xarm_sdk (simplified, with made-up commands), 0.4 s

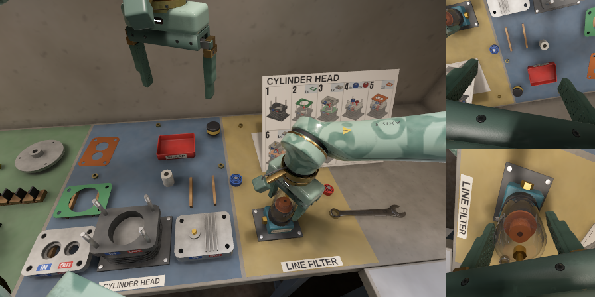R 422 -27 107, 0 -1 -100, 57 82 -1, 66. L 423 213 382, 0 0 -100, 0 100 0, 110. Base. Head 19 47. Camera 125 26 583, 65 22 -73, 33 -95 0
right.set_servo_cartesian([422.1, -27.1, 107.4, -179.7, 0.1, 145.5])
right.set_gripper_position(513)
left.set_servo_cartesian([422.6, 213.3, 381.5, 179.9, -0.2, -179.8])
left.set_gripper_position(850)
base.move(0.0, 0.0, 0.0)
head.move(19.1, 46.9)

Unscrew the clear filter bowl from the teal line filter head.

right.set_servo_cartesian([421.0, -26.9, 107.5, -180.2, 0.1, 89.0])
left.set_servo_cartesian([422.5, 213.3, 381.6, 179.9, -0.2, -179.8])
base.move(0.2, 0.1, 0.0)
head.move(19.0, 46.9)
